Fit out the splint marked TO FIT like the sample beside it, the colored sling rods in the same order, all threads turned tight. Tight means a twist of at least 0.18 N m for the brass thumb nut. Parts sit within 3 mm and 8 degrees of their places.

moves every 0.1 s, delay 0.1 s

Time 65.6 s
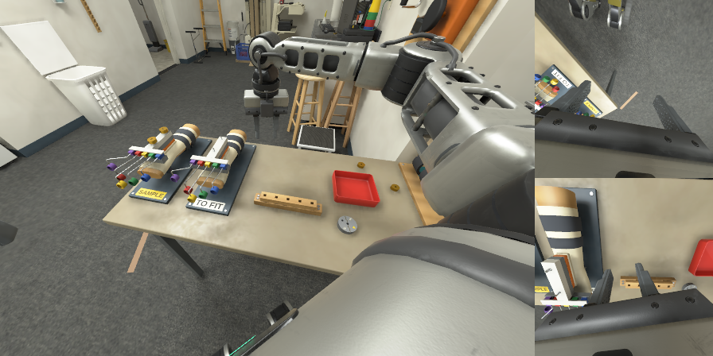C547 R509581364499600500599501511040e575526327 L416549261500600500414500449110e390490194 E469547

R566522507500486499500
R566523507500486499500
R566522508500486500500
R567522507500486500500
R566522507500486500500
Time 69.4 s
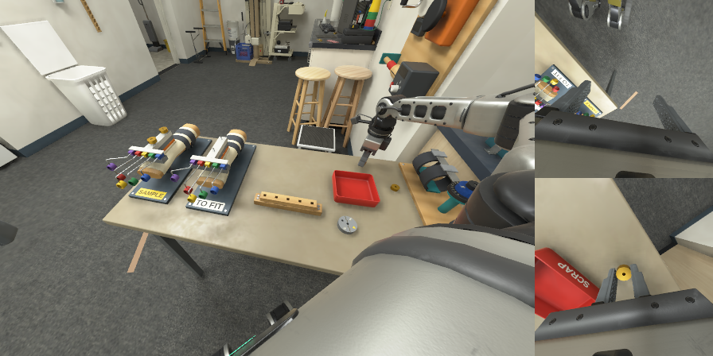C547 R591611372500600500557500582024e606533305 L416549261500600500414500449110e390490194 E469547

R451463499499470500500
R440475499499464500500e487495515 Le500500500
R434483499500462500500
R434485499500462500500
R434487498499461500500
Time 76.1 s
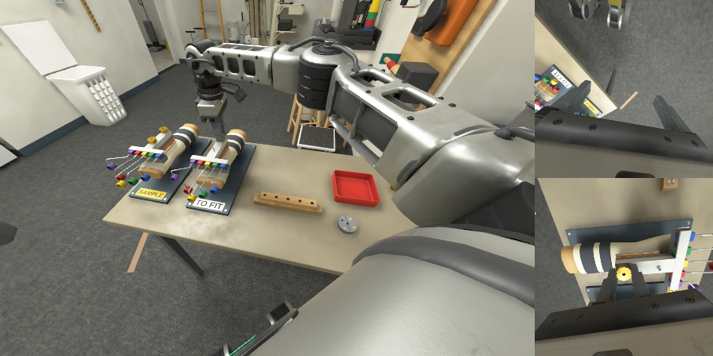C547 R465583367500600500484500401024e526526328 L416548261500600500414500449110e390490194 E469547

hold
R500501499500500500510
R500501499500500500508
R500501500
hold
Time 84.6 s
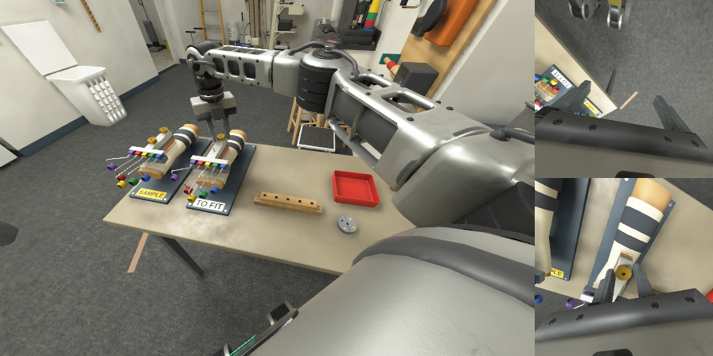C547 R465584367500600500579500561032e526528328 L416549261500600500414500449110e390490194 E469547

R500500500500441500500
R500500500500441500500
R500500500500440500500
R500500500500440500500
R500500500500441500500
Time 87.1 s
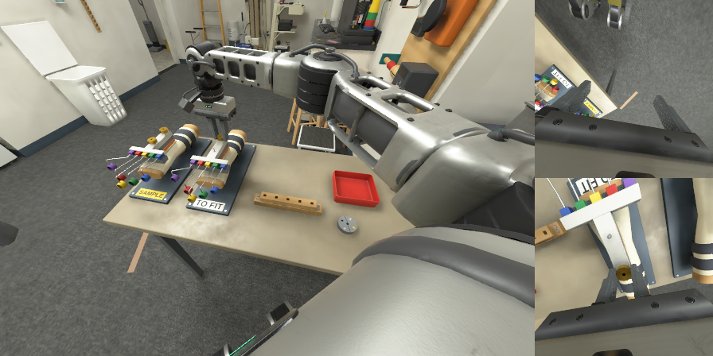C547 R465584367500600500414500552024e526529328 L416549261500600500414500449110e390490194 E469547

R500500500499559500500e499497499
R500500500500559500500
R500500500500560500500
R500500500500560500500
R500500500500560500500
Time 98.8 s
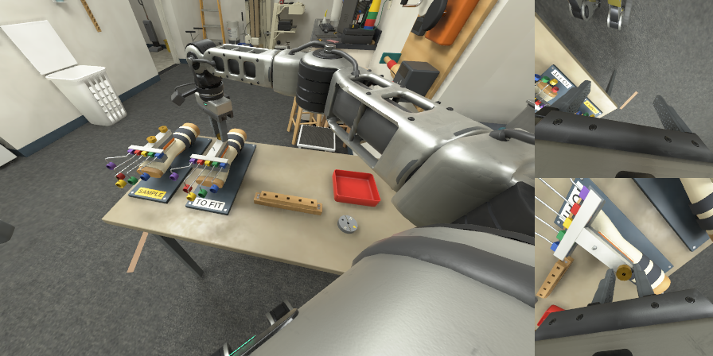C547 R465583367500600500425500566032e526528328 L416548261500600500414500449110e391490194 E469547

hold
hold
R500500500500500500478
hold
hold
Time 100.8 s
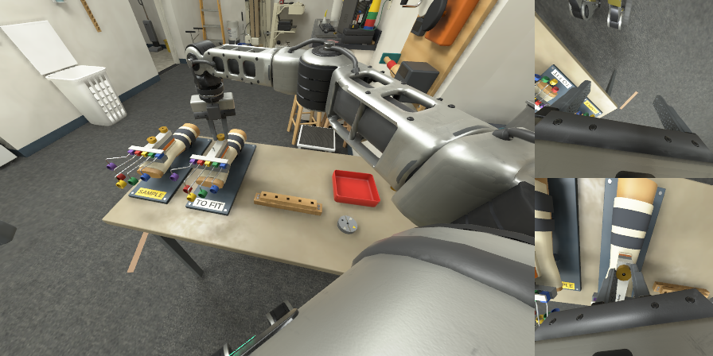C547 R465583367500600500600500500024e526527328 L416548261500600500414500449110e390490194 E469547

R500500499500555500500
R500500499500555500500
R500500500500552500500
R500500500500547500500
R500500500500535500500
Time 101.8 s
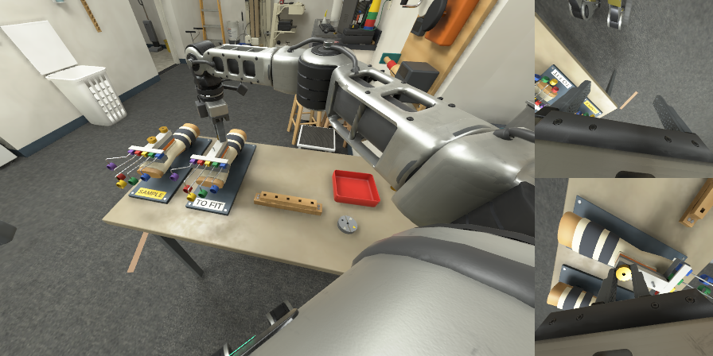C547 R465583367500600500546500411024e526526328 L416548261500600500414500449110e390490194 E469547

R500500500500501500516
hold
hold
hold
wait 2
R502488499
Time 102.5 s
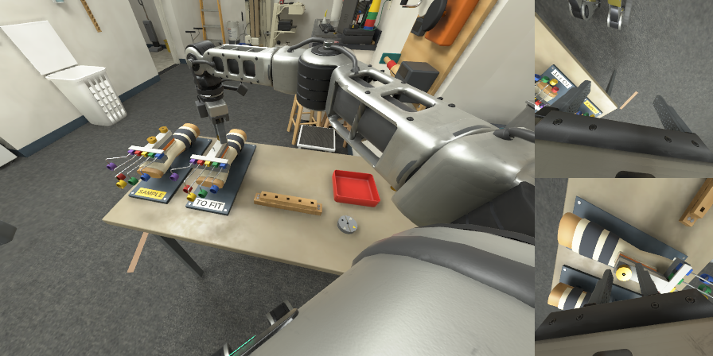C547 R465583367500600500546500411040e526526328 L416548261500600500414500449110e390490194 E469547

R507477499500498500500
R527476496500489501500
R549485493500479500500
R562499492499472500500
R565510490499468500500
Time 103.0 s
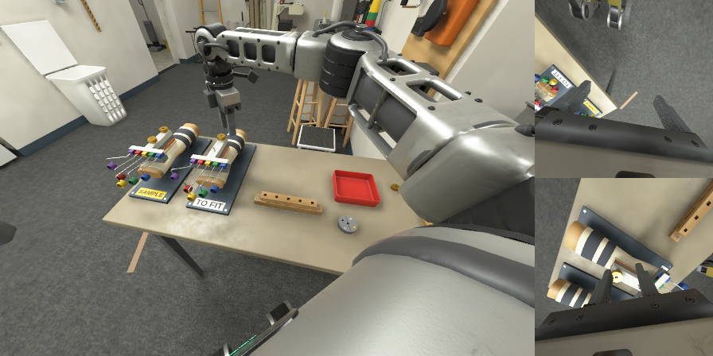C547 R479575365500600501563501422040e547522332 L416548261500600500414500449110e390490194 E469547

R566517489500467500500
R567517489500467500500
R567518489499468499500
R566518490499468499500
R566518490500468499500
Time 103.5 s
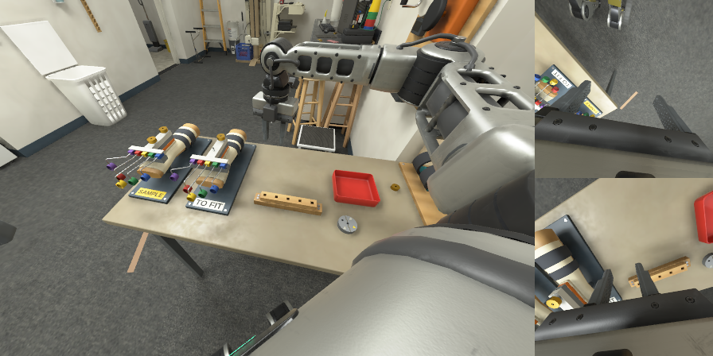C547 R514583360500600500596500471040e581527325 L416548261500600500414500449110e390490194 E469547

R566517490500468500500
R566517489500468500500
R565517490500467500500
R565517490500467499500
R565517490500468499500
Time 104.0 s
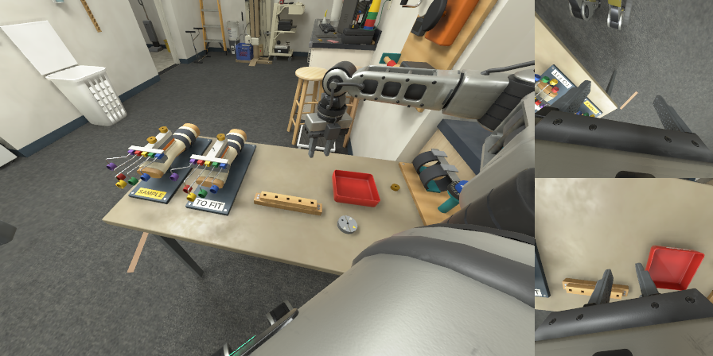C547 R549592355499600500596500529040e606530305 L416548261500600500414500449110e390490194 E469547

R565517490499468500500
R566517490499467500500
R566517490500467500500
R565517490501467499500e516500466 Le499500500
R565517490500468499500e511502470
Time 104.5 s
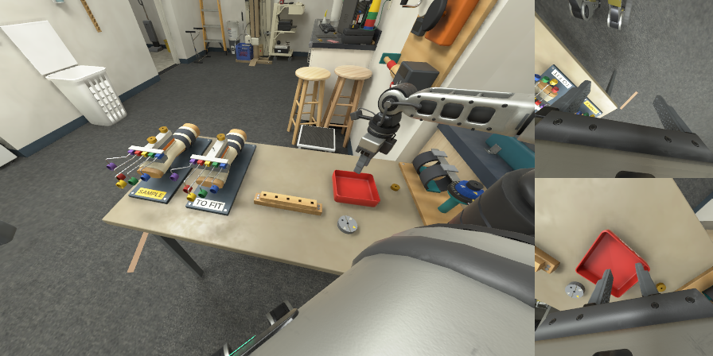C547 R584602349500600500563501577040e618530285 L416548261500600500414500449110e390490194 E469547

R563516490500468500500
R552513492500474500500
R537509494500481500500
R519505497500489499500
hold
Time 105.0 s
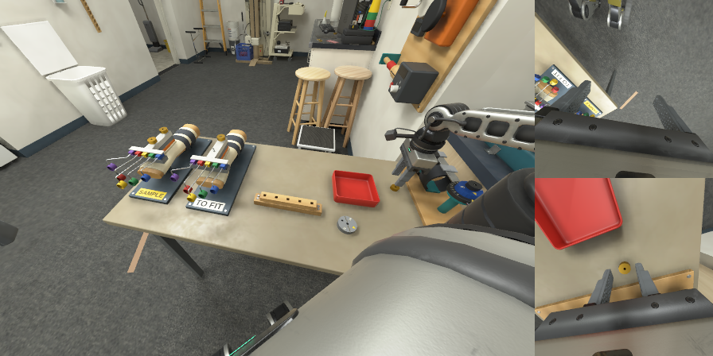C547 R611609345499600500523500597040e621530277 L416549261500600500414500449110e390490194 E469547

hold
hold
R499507499500506500500
R499515498500510500500
R499520499500508500500
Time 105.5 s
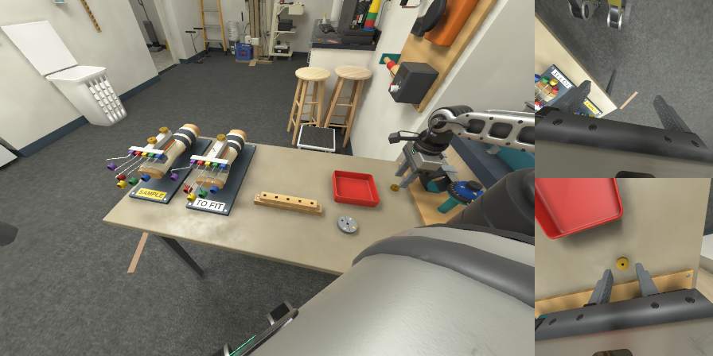C547 R611611344500600500527500596040e621530278 L416549261500600500414500449110e390490194 E469547

R499519499500504500500
R500514500
R500508500
hold
hold
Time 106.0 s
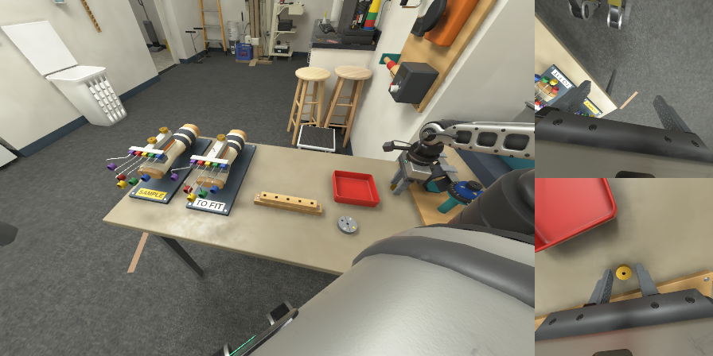C547 R611618344500600500532500595040e620530281 L416549261500600500414500449110e390490194 E469547

R500500500
hold
R500500500500500500472
hold
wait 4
R500486500
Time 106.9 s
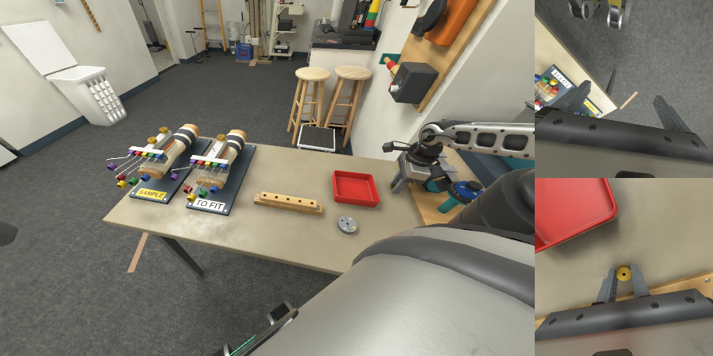C547 R611618344500600500532500595024e620530281 L416549261500600500414500449110e390490194 E469547

R498472500500499500500e503503487
R484461501500492501500
R466458502500483501500
R448467503500474500500
R436480505500469499500
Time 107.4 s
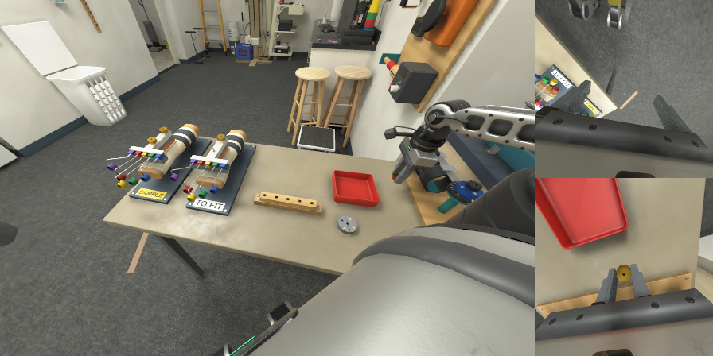C547 R601602345500600500516500599024e621530278 L416549261500600500414500449110e390490194 E469547

R430487505499467500500
R429488505499466500500
R429487505500465501500
R429487504500466501500
R430487504500466500500
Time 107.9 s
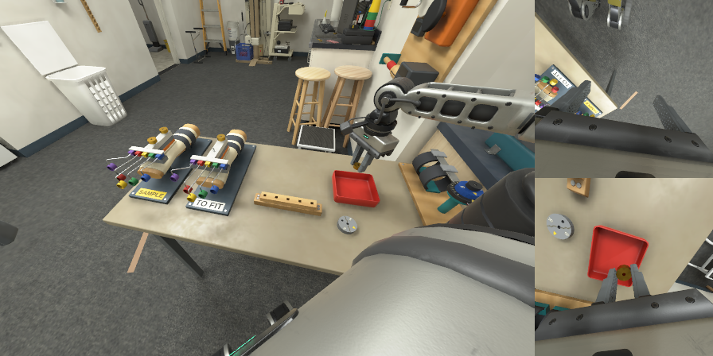C547 R564594347500600500455500589024e612530297 L416549261500600500414500449110e390490194 E469547

R430487505500466500500
R430487505500466501500e459496544 Le500500499
R430487505500466501500
R430486505500466500500
R430487504500466500500
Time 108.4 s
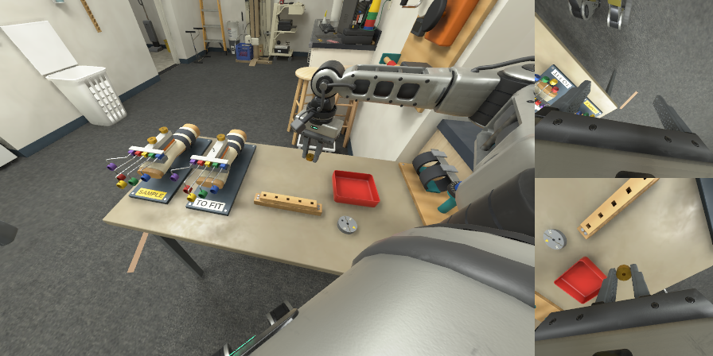C547 R527587350500600500411500545024e589528320 L416549261500600500414500449110e390490194 E469547

R429487505500467501500
R430487505500467501500
R430487504501466501500e436493517
R430487504501465500500e434491510
R429487505501466500500e429492504
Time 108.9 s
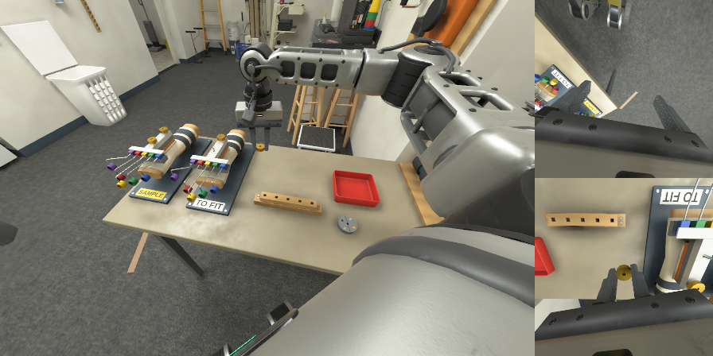C547 R490580352500600500401500484024e555525331 L416549261500600500414500449110e390490194 E469547

R432488505500467501500
R445490503500473501500
R463494502501482500500
R481496502501491501500
hold
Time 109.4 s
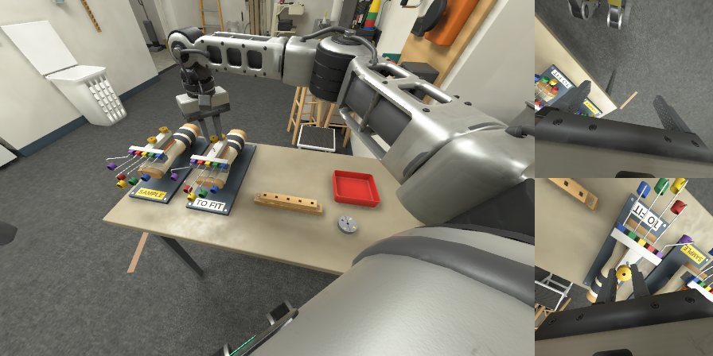C547 R462575354501600500419500441024e529523329 L416549261500600500414500449110e390490194 E469547

hold
R501500500500500500500
R500500500500499500500
R501502500500495500500
R501505499500490500500
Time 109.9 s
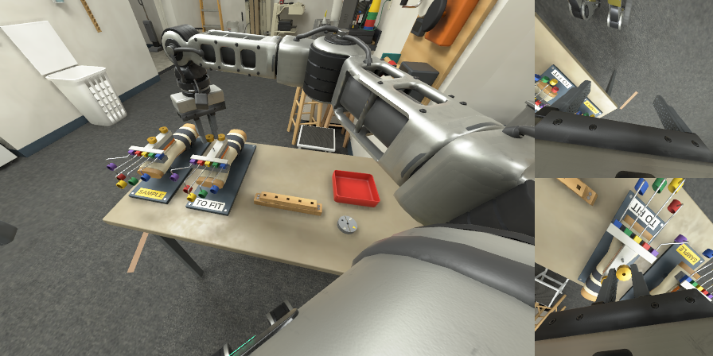C547 R461575354500600500421500439024e529524329 L416548261500600500414500449110e390490194 E469547

R502506498500487499500
R502506498500487499500
R503506498500486500500
R503508498500485500500
R501508498500490500500
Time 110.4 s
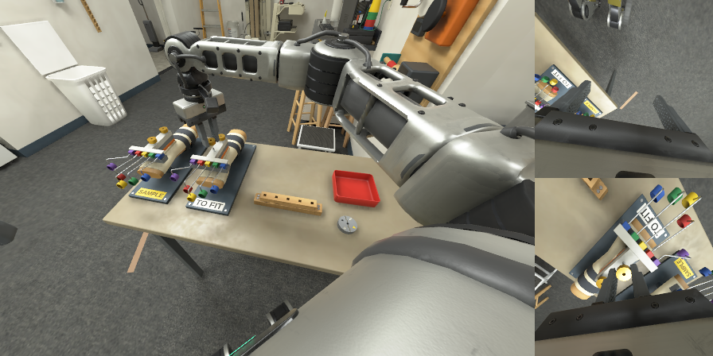C547 R462578353500600500438500422024e531525330 L416548261500600500414500449110e390490194 E469547

R500508499
R500508500
R500509500
R500506500
hold
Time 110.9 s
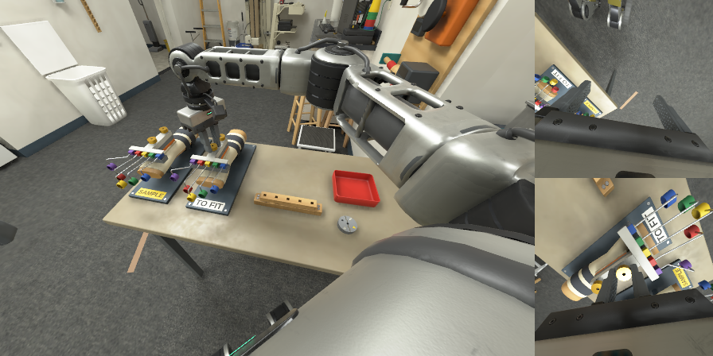C547 R462583353500600500443500418024e531527330 L416548261500600500414500449110e390490194 E469547

hold
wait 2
R500501500500512500500
R500501500500535500500
R500501500500553500500
R500501500500558500500
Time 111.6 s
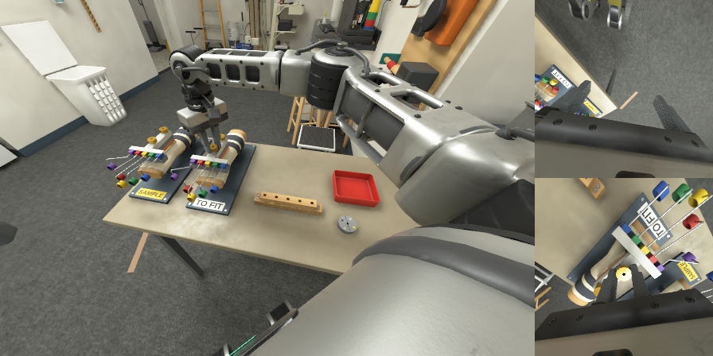C547 R462583353500600500419500441024e531527330 L416548261500600500414500449110e390490194 E469547

R500501500500559500500
R500501500500559500500
R500501500500559500500
R500501500500559500500
R500501500500559500500e498495500
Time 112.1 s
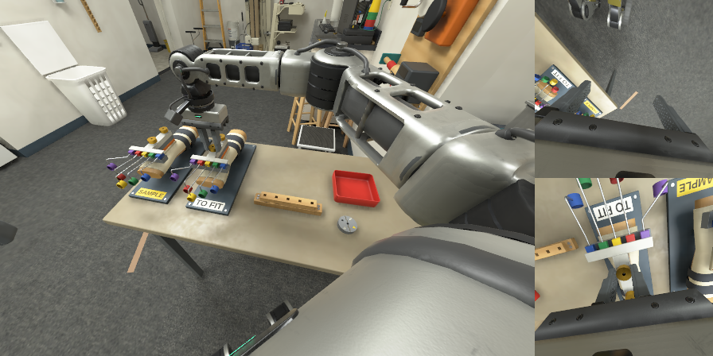C547 R462583353500600500410500543024e531527330 L416548261500600500414500449110e390490194 E469547

R500501500500559500500
R500501500500559500500
R500501500500559500500
R500501500500559500500
R500501500500559500500
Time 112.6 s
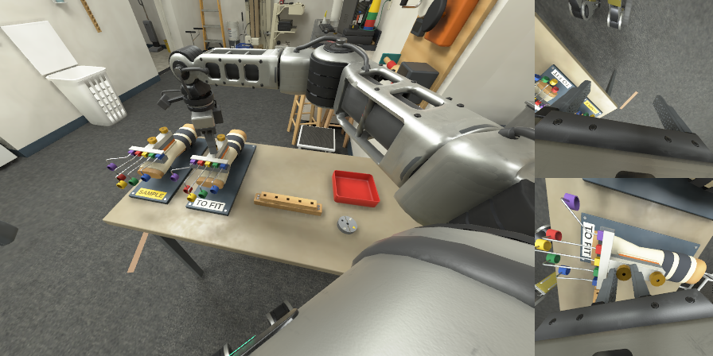C547 R462583353500600500496500600024e530526330 L416549261500600500414500449110e390490194 E469547

R500501500500559500500
R500501500500559500500
R500501500500559500500
R501501500500559500500
R501501500500559500500
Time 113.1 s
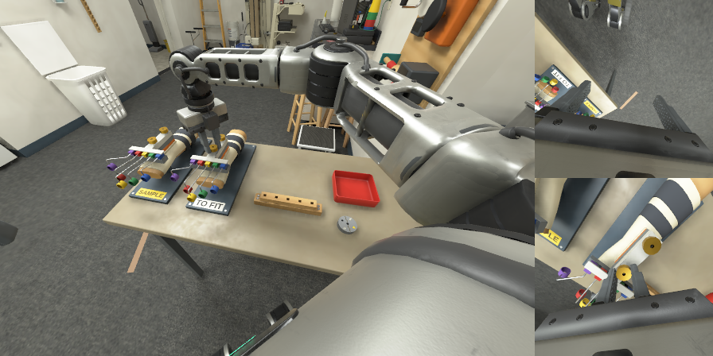C547 R462583353500600500586500551024e530526330 L416549261500600500414500449110e390490194 E469547

R501501500500559500500
R501501500500559500500
R501501500500559500500
R501501500500559500500
R501501500500559500500
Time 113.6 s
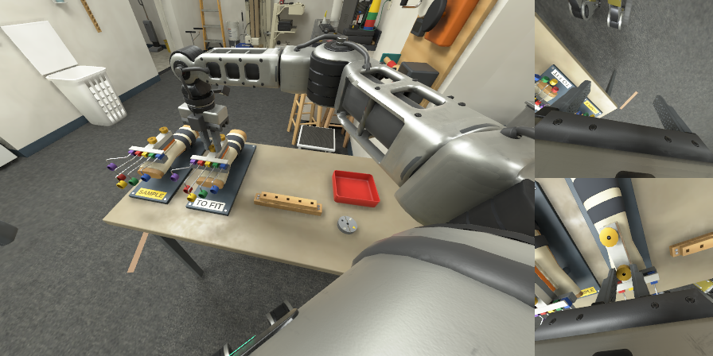C547 R462583353500600500586500449024e531525330 L416549261500600500414500449110e390490194 E469547

R501501500500559500500e500496500
R501501500500559500500
R500501500500546500500
R500501500500523500500
R500501500500507500500
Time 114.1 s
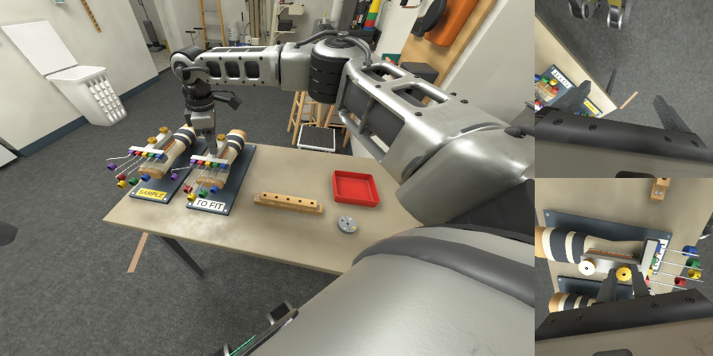C547 R462583353500600500509500400024e531524329 L416549261500600500414500449110e390490194 E469547

hold
hold
R501501500500499500510
R501501500500499500508
hold
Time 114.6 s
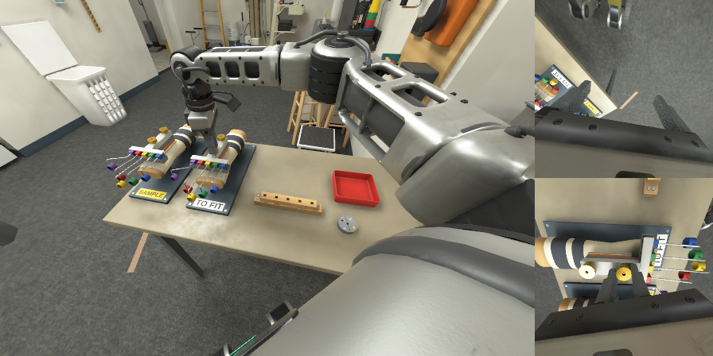C547 R463583353500600500507500400034e531524330 L416549261500600500414500449110e390490194 E469547

hold
R499499500500487500500
R499499500500464500500
R499500500500447500500
R500500501500441500500
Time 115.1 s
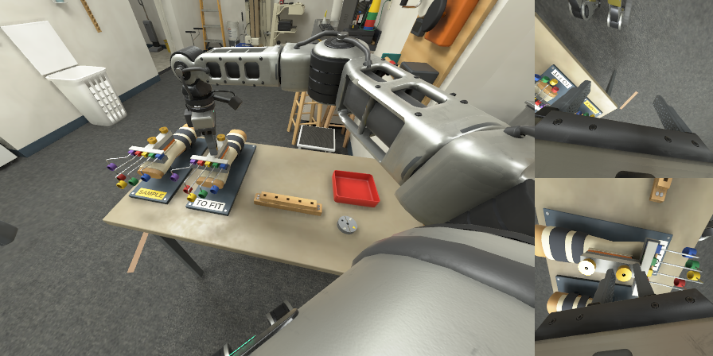C547 R462583353500600500540500408032e531525329 L416549261500600500414500449110e390490194 E469547

R500500501500440500500
R500500500500440501500
R499500500500440501500
R500500500500441500500
R500500500501441500500
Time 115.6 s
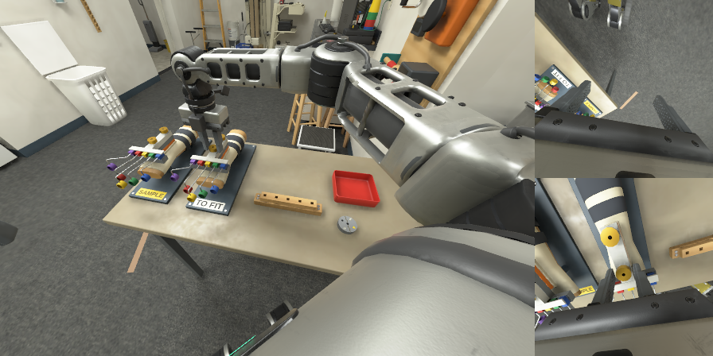C547 R462583353500600500600500493032e531526330 L416549261500600500414500449110e390490194 E469547

R500500500500440500500
R500500500500440500500
R499500500500440500500
R500500500500441500500
R500500499500441500500
